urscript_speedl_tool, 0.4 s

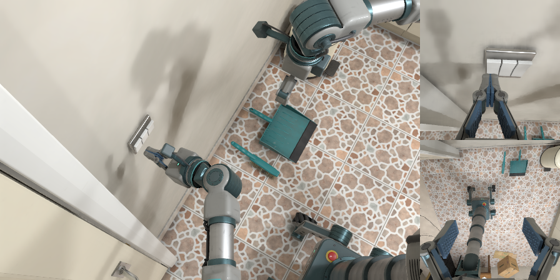R 168 892 422, 0 100 0, 51 0 86, 96. L -145 1070 316, -76 48 44, 50 0 87, 0. Camera 2285, -1 95 31, 100 1 0

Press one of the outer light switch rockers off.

speedl(in_tool([0.000, 0.000, 0.000, 0.00, 0.00, 0.00]), a=5) # right
rq_move(0) # right
speedl(in_tool([0.025, 0.000, 0.064, 0.00, 0.00, 0.00]), a=5) # left
rq_move(254) # left
